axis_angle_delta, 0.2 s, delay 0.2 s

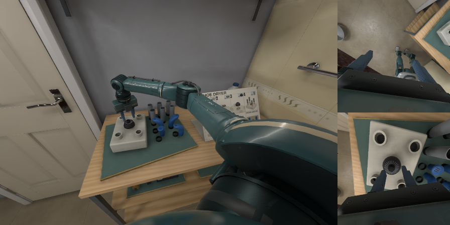R 620 -215 159, 12 -2 -99, -8 -100 1, 43. L 436 324 495, 0 0 -100, 0 -100 0, 110. Base. Head -41 36. Camera 96 -57 550, 61 -53 -58, -66 -75 0

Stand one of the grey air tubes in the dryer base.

right position: -1.9 -4.3 2.1; rotation: -0.25 -0.85 -0.46 15.1; gripper: 5.3
left position: 0.0 0.0 0.0
base: 0.0 0.0 0.0
